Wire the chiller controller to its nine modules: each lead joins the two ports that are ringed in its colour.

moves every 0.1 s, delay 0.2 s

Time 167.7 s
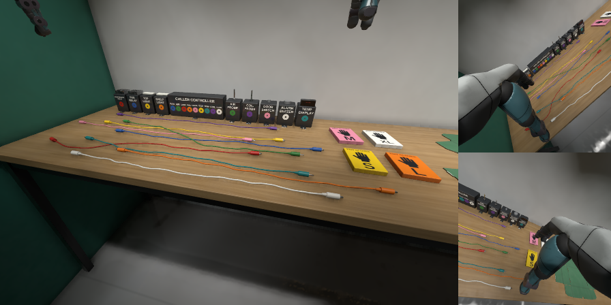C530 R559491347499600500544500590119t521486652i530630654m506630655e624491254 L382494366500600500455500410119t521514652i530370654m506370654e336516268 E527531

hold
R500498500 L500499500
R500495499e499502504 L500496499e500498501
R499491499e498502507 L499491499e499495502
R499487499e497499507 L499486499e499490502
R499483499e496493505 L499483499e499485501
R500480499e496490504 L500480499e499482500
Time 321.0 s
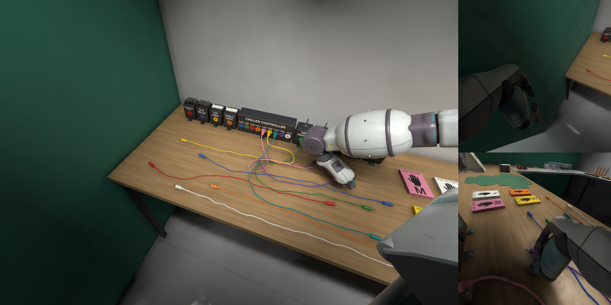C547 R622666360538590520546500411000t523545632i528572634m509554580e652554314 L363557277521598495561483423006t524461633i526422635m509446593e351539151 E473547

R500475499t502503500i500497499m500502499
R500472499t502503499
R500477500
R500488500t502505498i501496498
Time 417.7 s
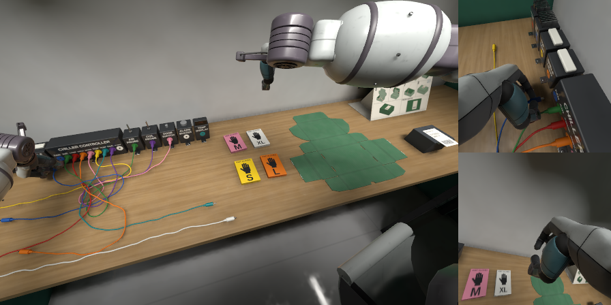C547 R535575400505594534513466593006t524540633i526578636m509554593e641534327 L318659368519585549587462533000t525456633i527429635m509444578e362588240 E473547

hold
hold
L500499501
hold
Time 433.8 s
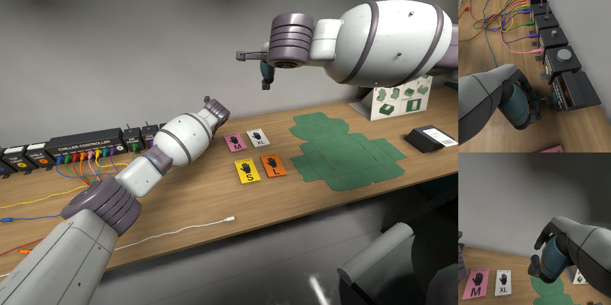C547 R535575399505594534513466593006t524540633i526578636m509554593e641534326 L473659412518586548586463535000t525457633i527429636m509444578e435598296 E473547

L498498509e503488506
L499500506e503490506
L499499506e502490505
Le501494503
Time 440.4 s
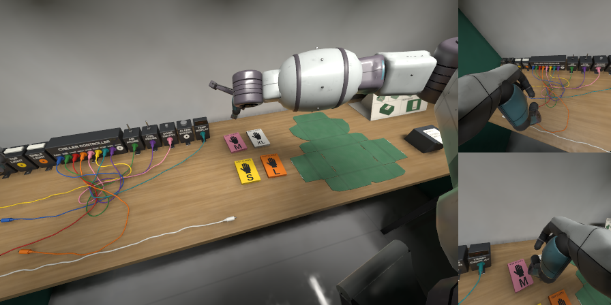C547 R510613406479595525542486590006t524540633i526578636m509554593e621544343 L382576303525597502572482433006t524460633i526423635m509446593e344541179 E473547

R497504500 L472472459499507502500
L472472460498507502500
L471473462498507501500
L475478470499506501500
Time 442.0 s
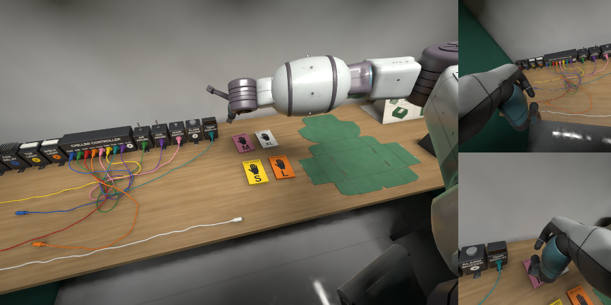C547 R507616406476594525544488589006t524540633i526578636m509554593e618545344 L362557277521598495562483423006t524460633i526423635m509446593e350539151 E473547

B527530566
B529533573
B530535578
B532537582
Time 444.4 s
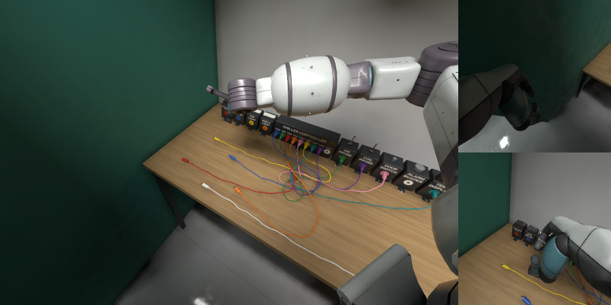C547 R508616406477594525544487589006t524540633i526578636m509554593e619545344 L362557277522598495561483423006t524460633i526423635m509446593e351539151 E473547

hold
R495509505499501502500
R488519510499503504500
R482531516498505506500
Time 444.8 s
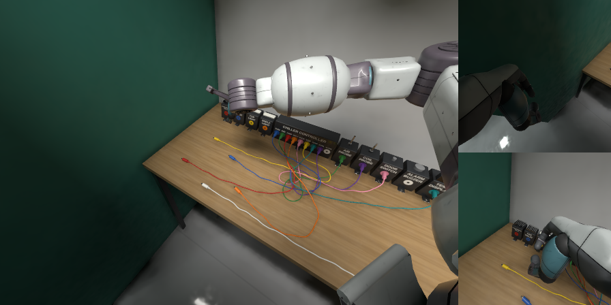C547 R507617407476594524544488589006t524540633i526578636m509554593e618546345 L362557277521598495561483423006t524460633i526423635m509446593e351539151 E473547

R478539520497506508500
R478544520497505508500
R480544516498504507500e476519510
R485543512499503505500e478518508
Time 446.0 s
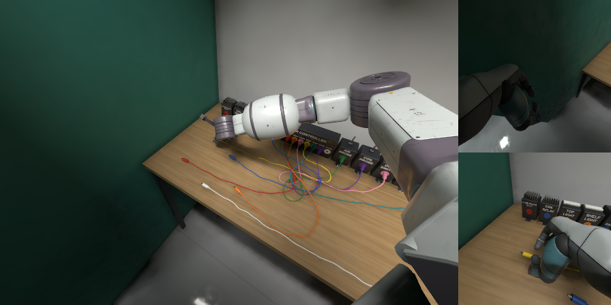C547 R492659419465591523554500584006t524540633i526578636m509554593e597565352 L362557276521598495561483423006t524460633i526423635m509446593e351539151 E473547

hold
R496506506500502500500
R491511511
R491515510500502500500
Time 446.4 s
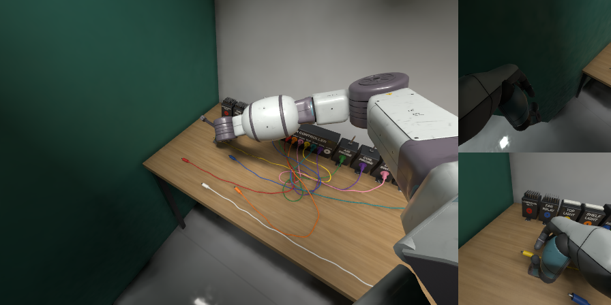C547 R491660420465591523555500584006t524540633i526578636m509554593e596566353 L362557276521598495561483423006t524460633i526423635m509446593e351539151 E473547

R494513507
R498512503500501500500
R500509501
R501506499
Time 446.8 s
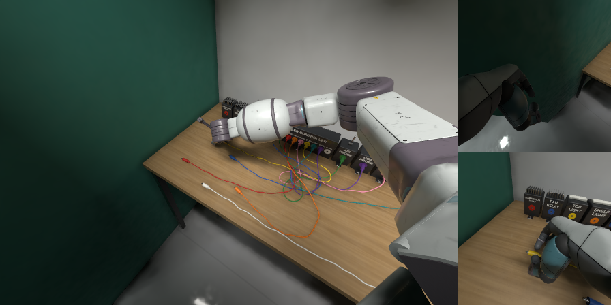C547 R489665423465591524556500583006t524540633i526578636m509554593e591569353 L362557276521598495561483423006t524460633i526423635m509446593e351539151 E473547

hold
hold
Ri500500499
Rt500501500i500498499
R500501500t500504500i501495500
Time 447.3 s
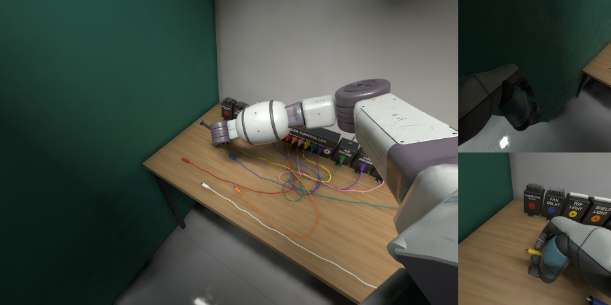C547 R489667423465591524557500582005t524540633i526577635m509554593e591570353 L362557276521598495561483423006t524460633i526423635m509446593e351539151 E473547

hold
Ri500495500
Rt500498500i500500499
Rt500502499i500496498m500500498
Rt500507497i501493496m500499496
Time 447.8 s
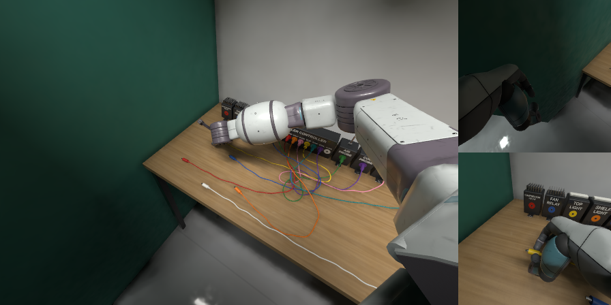C547 R489667423465591524557500582001t525543633i527573636m509554593e591570353 L362557276521598495561483423006t524460633i526423635m509446593e351539151 E473547

Rt501510496i502490496
Rm500500496
Rt501510496i502491496m500500496
Rt501507498i501494498m500500496
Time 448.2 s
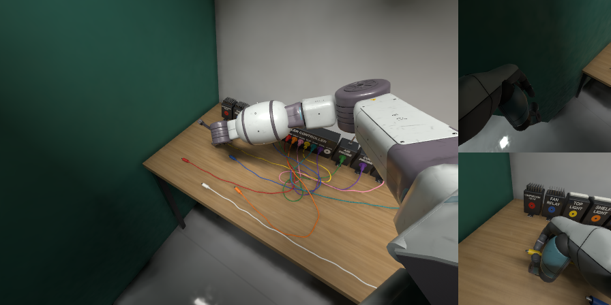C547 R489667423465591524557500582000t524544632i527571634m509553589e590570353 L362557276521598495561483423006t524460633i526423635m509446593e351539151 E473547

Rt500504499i500497499m500500496
Ri500496498m500500496
Rt501506497i501495497m500500496
Rt501507497i501494497m500500496
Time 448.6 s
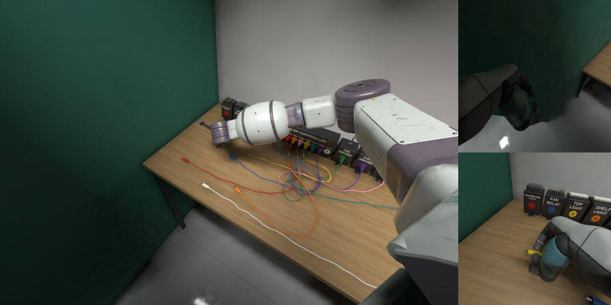C547 R489667423465591524557500582000t524544633i527571635m509554584e591570353 L362557276521598495561483423006t524460633i526423635m509446593e351539151 E473547

R500496500t501508496i501493496m500501497
R500490501t501505498i501496498
R499483501t501504499i501496499m500502499
R499478500
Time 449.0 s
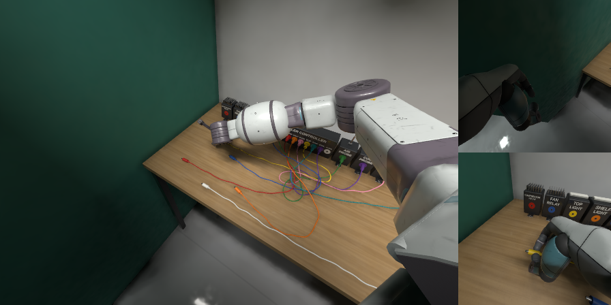C547 R489666423465591524557500582000t524544632i527571635m509554579e591569353 L362557276521598495561483423006t524460633i526423635m509446593e351539151 E473547

R500473500t501504498
R500471501i500496498e506484501
R500482500
R499493500
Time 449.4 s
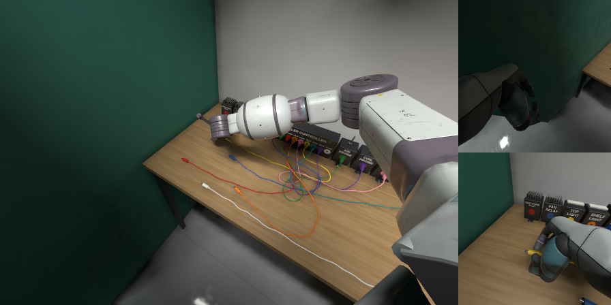C547 R489656423465591524557500582000t524543633i527571636m509556579e594564354 L362557276521598495561483423006t524460633i526423635m509446593e351539151 E473547

Rt501505498
Rt501504498
hold
hold
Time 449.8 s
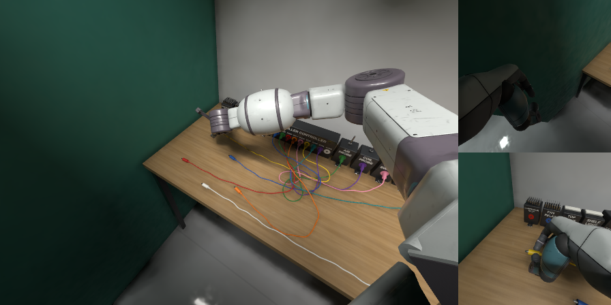C547 R489653423465591524557500582000t524543633i527571635m509556579e594563354 L362557277521598495561483423006t524460633i526423635m509446593e351539151 E473547

R503497499500504501500
R505493499499508502500
R508489499499513503500
R510486499499517504500
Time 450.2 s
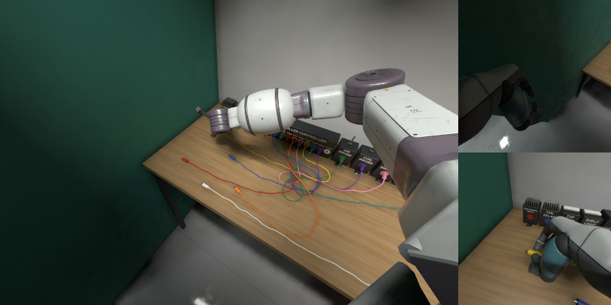C547 R490652423465590525561501579000t524543633i527571635m509556579e594563354 L362557277521598495561483423006t524460633i526423635m509446593e351539151 E473547

R512484499498519505500t501505498
R512484499498519505500t501506497i501495497
R512484500498519505500t501507497i501494497
R512486500498519504500t501508496i501493496
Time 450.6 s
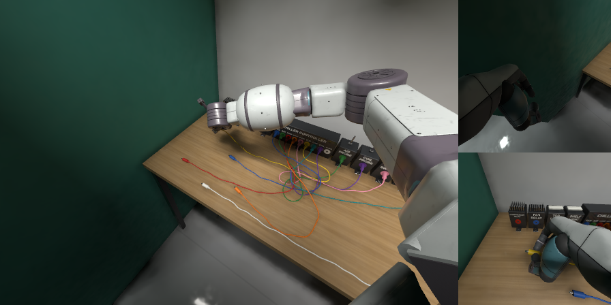C547 R494646423466588532578508562000t524543633i527571635m509556579e594563354 L362557277521598495561483423006t524460633i526423635m509446593e351539151 E473547

R512486500499520504500t502509496i502492496
R512488499499520504500t502510495i502491495e496497502
R512490499499520505500e496498502
R512493499499519505500t501511495i501490495e497500501
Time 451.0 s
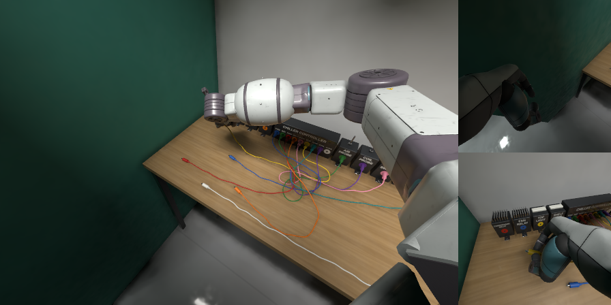C547 R500640422470587540591514538000t525544632i528571635m509556579e594563354 L362557276521598495561483423006t524460633i526423635m509446593e351539151 E473547

R513497499499519504500
R513499500500519504500
R514504499501519504500
R514507499501519504500
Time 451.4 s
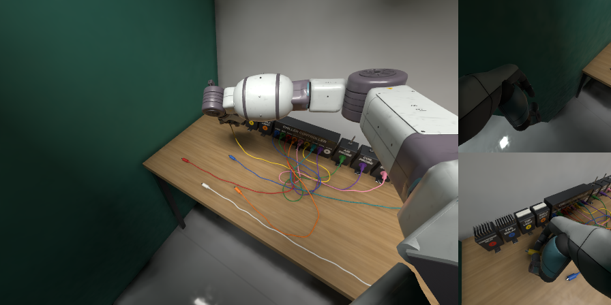C547 R505638422476585547597521512000t524544632i527571635m509556579e593563354 L362557277521598495561483423006t524460633i526423635m509446593e351539151 E473547

R515511499501520504500
R516514500502520504500
R516517501502519504500
R516519503501519504500
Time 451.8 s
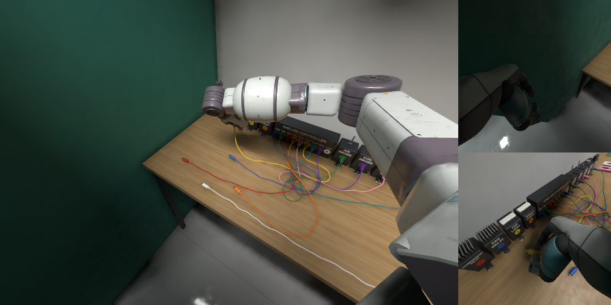C547 R512641422485583554595527486000t524544632i527571635m509556579e592567354 L362557276521598495561483423006t524460633i526423635m509446593e351539151 E473547

R516521506499519505500
R516525510498518506500
R516528517496517508500
R516528521494515508500
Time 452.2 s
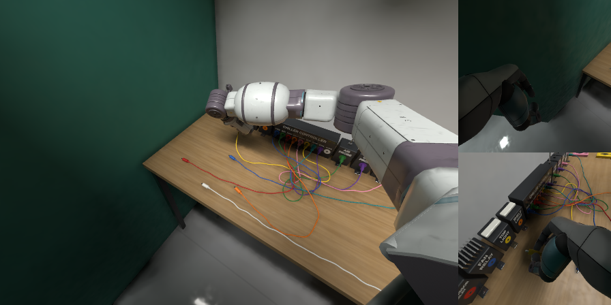C547 R519650425494582557586533461000t524544632i527571635m509556579e591573353 L362557276521598495561483423006t524460633i526423635m509446593e351539151 E473547

R514517521494512507500
R511507516496507505500
R506499511498503503500
R504499506t502510496i502492496
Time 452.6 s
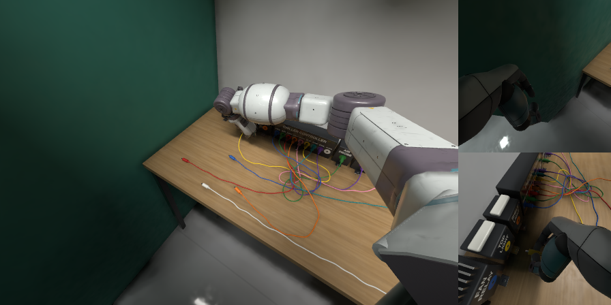C547 R524658432496586551574537444000t524544632i527571635m509556579e588576352 L362557276521598495561483423006t524460633i526423635m509446593e351539151 E473547

R502499503t502506498i501495498
R501500502t501505499i500496499
Rt501505498
Ri501496498
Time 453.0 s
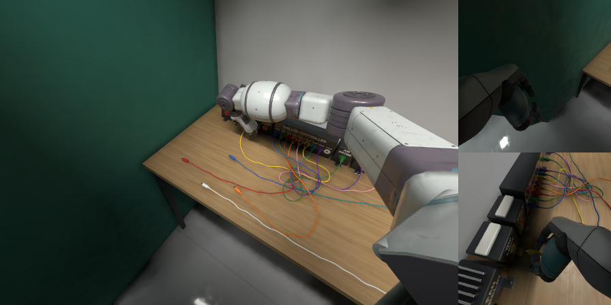C547 R525658434495586551574537443000t525544633i527571635m509556579e588576353 L362557277521598495561483423006t524460633i526423635m509446593e351539151 E473547

hold
hold
R503499504
R506499509
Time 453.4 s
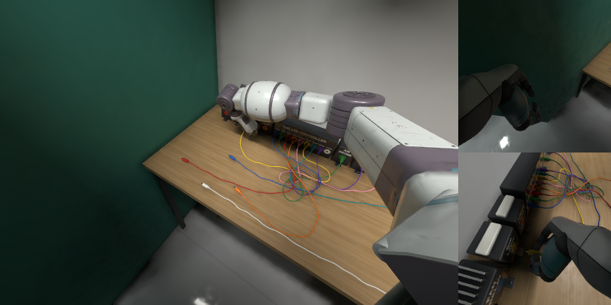C547 R525658434495586551574537444000t525544633i527571636m509556579e588576353 L362557276521598495561483423006t524460633i526423635m509446593e351539151 E473547

R508498512
R507499511
R506499509501499500500
R505500508
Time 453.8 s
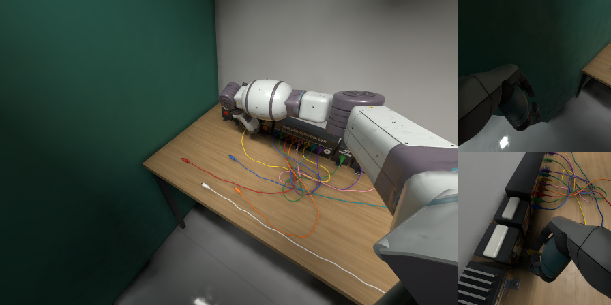C547 R528657438495586551574537443000t525544633i527571636m509556579e587576353 L362557276521598495561483423006t524460633i526423635m509446593e351539151 E473547

R504500506
R503500505
hold
hold
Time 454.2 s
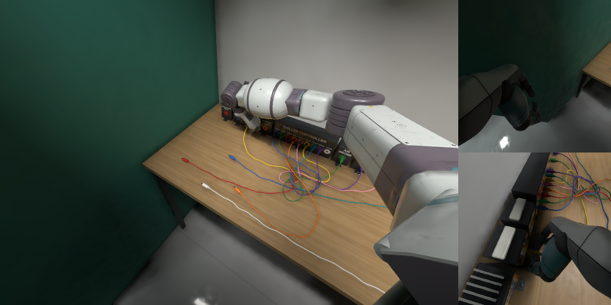C547 R529657441495586551574538444000t524544633i527571636m509556579e587575353 L362557276521598495561483423006t524460633i526423635m509446593e351539151 E473547

Ri501495498
R501500501i500495498
Rt502506497i501494497
R501500501t502510495i501490495m500499501
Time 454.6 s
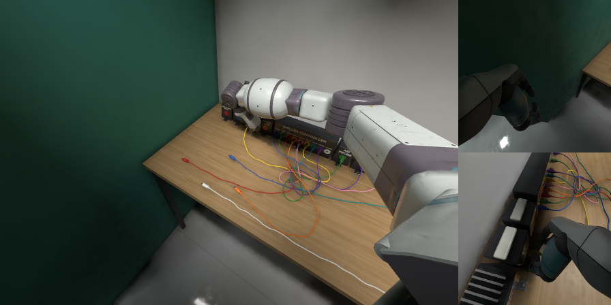C547 R530657441495586551574538444000t524544633i527572636m509556579e587575353 L362557276521598495561483423006t524460633i526423635m509446593e351539151 E473547

R501500502t503516492i503485492
R502500503t504519490i504482490m500500501
R503501504t504522488i504481488m500501500
Rt505524486i505478486
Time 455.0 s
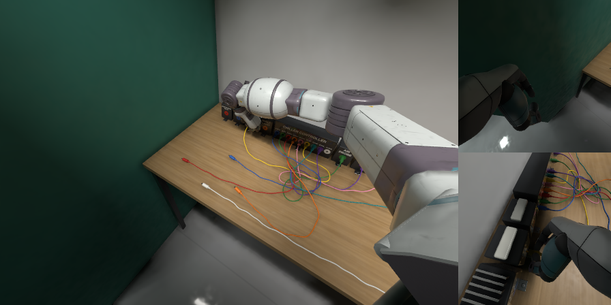C547 R530657442495586551574538444000t524545633i527571635m509555580e587575353 L362557277521598495561483423006t524460633i526423635m509446593e351539151 E473547

Rt505526484i506476484m500500499
R502500502
hold
hold
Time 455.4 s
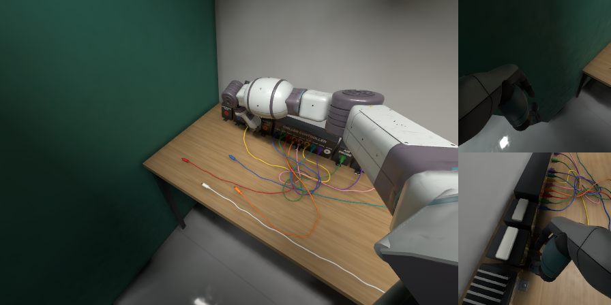C547 R530657442495586551574538444000t524545633i527571635m509556579e587575353 L362557277521598495561483423006t524460633i526423635m509446593e351539151 E473547

R503500504
R505500507
R505500509
R505500509
R506499507
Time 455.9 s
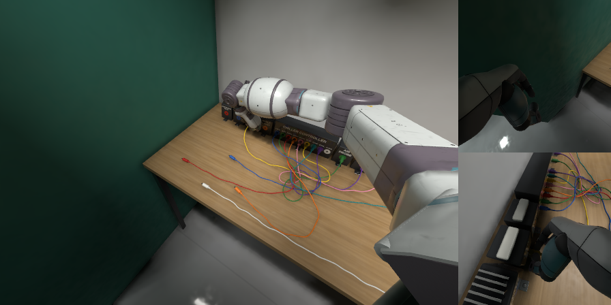C547 R531657443495586551574538444000t524545633i527571635m509556579e586575353 L362557277521598495561483423006t524460633i526423635m509446593e351539151 E473547

R507499507
Rt505524485i506475483
R505500507
hold
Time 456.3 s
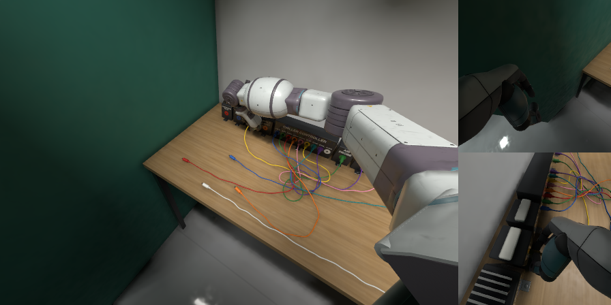C547 R531657444495586551574538444000t523546632i527572636m509556579e587575354 L362557277522598495561483423006t524460633i526423635m509446593e351539151 E473547

hold
R503500503t503513493i503486492
R501500500t500501500i500499500
R500500499t500499500i500501500
R501499499499500500500
R501497498t500500499i500501500
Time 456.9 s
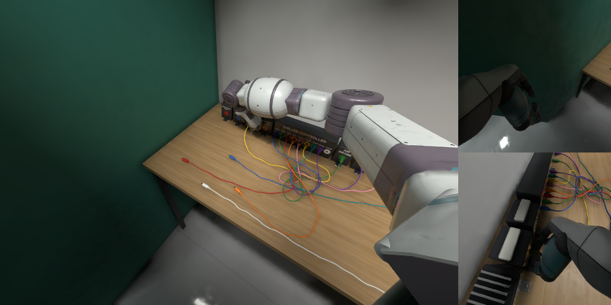C547 R531657443495585552574538444000t523544633i527572636m509556579e587575353 L362557277521598495561483423006t524460633i526423635m509446593e351539151 E473547

R500492495t500500499i500501500
R498483490t500496499i499505500m500500501
R495475485t501495500m500499506
R487468478500498500500t501497501m500498509e511485500
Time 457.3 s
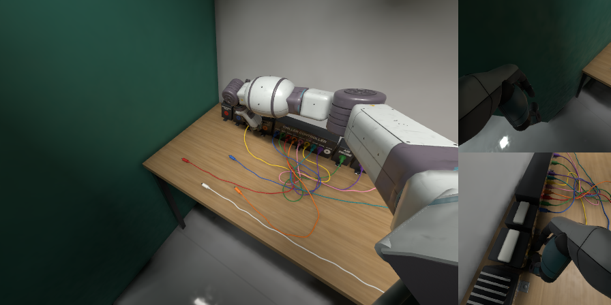C547 R531654441495586551574537444002t523543632i527574636m509556579e589574353 L362557276522598495561483423006t524460633i526423635m509446593e351539151 E473547

R480466473500496499500m500498509
R480473472501490497500m500500507
R486484473501485496500m500501505
R491492476501482495500
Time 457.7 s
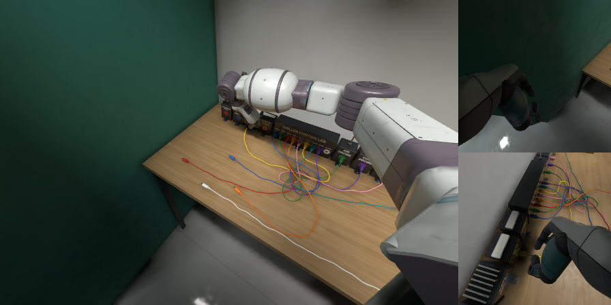C547 R524641430493585552580536452006t524539633i526578636m509554590e593569353 L362558277522598495561483423006t524460633i526423635m509446593e351539151 E473547

R494494479501482495500m500500502
R496497481501481495500
R496498482501481495500
R497499482501481495500
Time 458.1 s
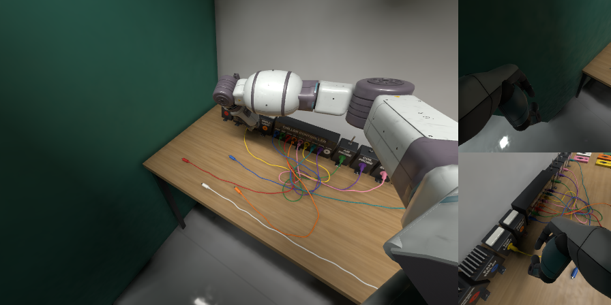C547 R521639422486585551591531473006t524540633i526578636m509554592e599566351 L362557277522598495561483423006t524460633i526423635m509446593e351539151 E473547

R497500483501482496500
R498500483501482496500
R498500483501482495500
R497500483502481495500
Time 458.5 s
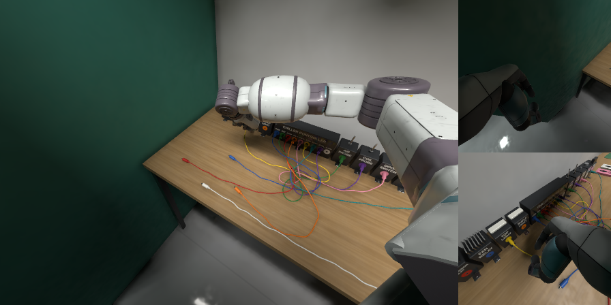C547 R520639414478586547597525501006t524540633i526578636m509554592e606565349 L362557277522598495561483423006t524460633i526423635m509446593e351539151 E473547

R497499484502481495500
R497500483501481496500
R498499483501482496500
R498500483502482495500e514492494
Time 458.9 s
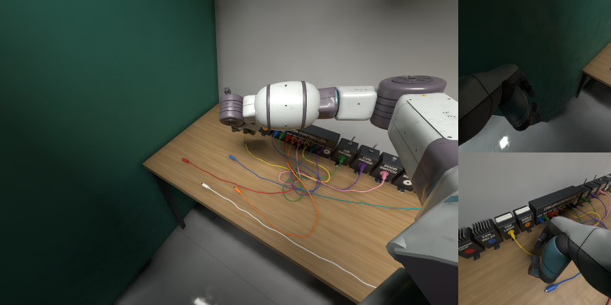C547 R518639408472586542595518525006t524540633i526578636m509554592e611563346 L362557277522598495561483423006t524460633i526423635m509446593e351539151 E473547

R498500484502481495500
R497501484501481496500
R497502484501482496500
R497502484502482496500
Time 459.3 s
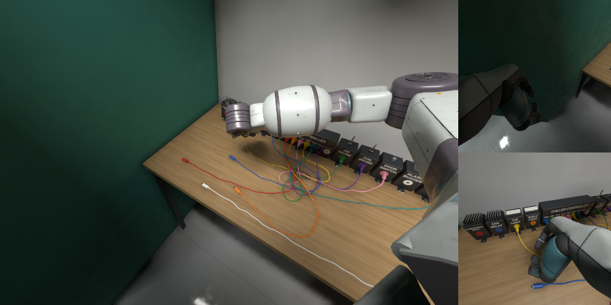C547 R517639400467588535585511552006t524540633i526578636m509554592e617560344 L362557277522598495561483423006t524460633i526423635m509446593e351539151 E473547

R497504483502481495500
R497506484501481495500
R495508484501481496500
R495515485501482496500
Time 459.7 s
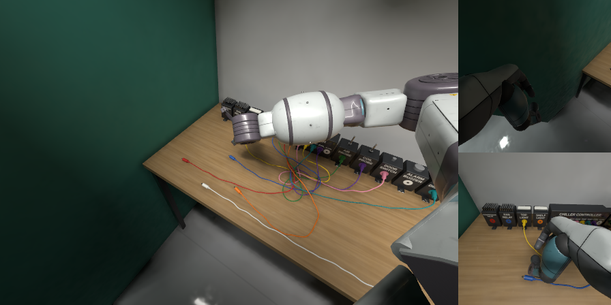C547 R516641394466589529571505570006t524540633i526578636m509554592e622560341 L362557277522598495561483423006t524460633i526423635m509446593e351539151 E473547

R494522487502484496500
R493531494501489498500e495507502
R494537499
R495533503
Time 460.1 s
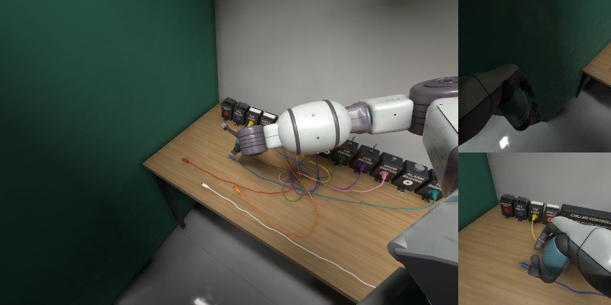C547 R513651389464591523553500585006t524540633i526578636m509554592e624561339 L362557277521598495561483423006t524460633i526423635m509446593e350539151 E473547

R497524502500500500500
R498512501
hold
hold
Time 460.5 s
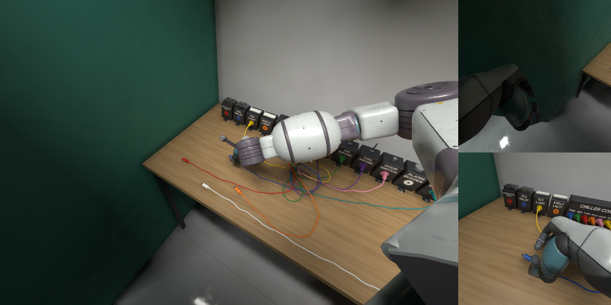C547 R512660389464591522553500585006t524540633i526578636m509554592e620566341 L362557277521598495561483423006t524460633i526423635m509446593e351539151 E473547

hold
R496505502500507500500
R491511503500514500500
R490515502500514500500
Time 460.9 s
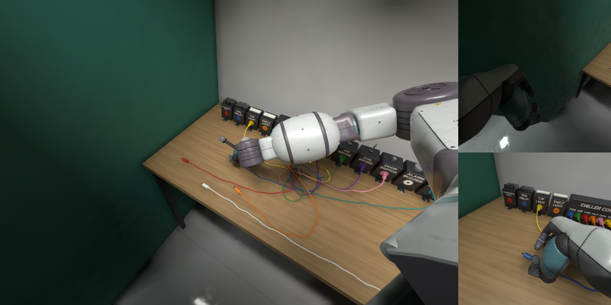C547 R511660390465591524556500583006t524540633i526578636m509554592e619566342 L362557277521598495561483423006t524460633i526423635m509446593e350539151 E473547

R493514501500510500500
R497512501
R499511500
R501507500
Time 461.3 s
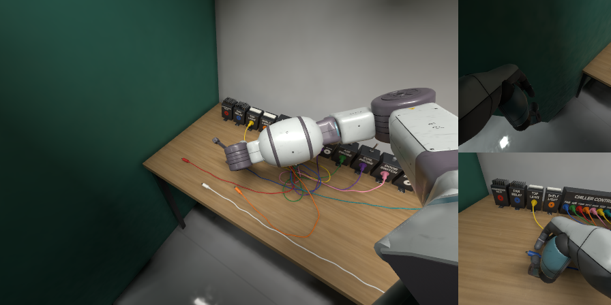C547 R509666391469591529567500574006t524540633i526578636m509554592e611572345 L362557277521598495561483423006t524460633i526423635m509446593e351539151 E473547

hold
hold
Rt500499500i500499499
Rt500501500i501498499
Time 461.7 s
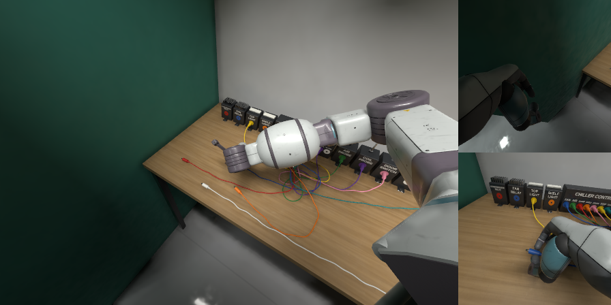C547 R509667391469590529567500574006t524540633i526578636m509554592e610573345 L362557277521598495561483423006t524460633i526423635m509446593e351539151 E473547

Rt500504500i501495500
hold
Ri500496501
Rt500498501i499500500
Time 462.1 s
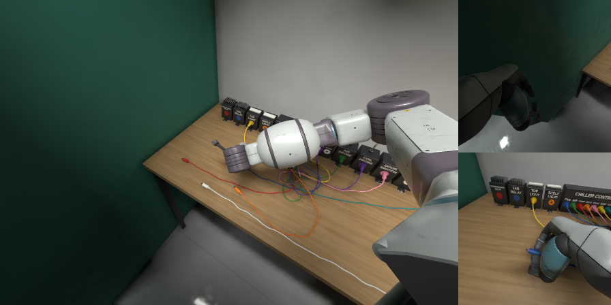C547 R509667391469591529567500574001t525542633i527574635m509554592e610573345 L362557277521598495561483423006t524460633i526423635m509446593e351539151 E473547

Rt500502499i501496498m500500499
Rt500506497i501493496m500500496
Rt501510496i502490495
R500501500m500500496
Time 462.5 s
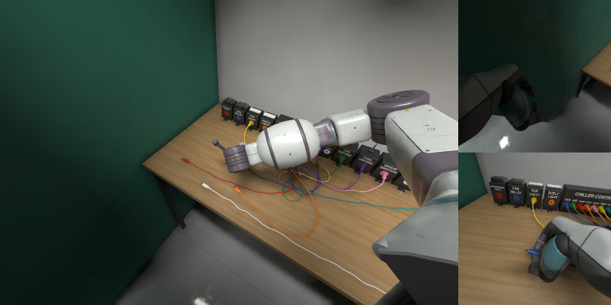C547 R509667391469591529567500574000t525543632i527572635m509554591e610573345 L362557277521598495561483423006t524460633i526423635m509446593e351539151 E473547

Rt501510496i502491496m500500496
Rm500500496
Rm500500496
Rm500500496
